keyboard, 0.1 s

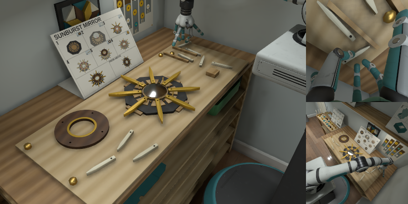R 182 686 1455, 0 100 0, -63 0 78, 28, tips 0 -22 147, 113 -36 129, 13 18 147, -13 18 147, -113 -37 129. Base. Camera 743, 0 62 78, 100 -1 0

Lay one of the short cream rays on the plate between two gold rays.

> f8 x1
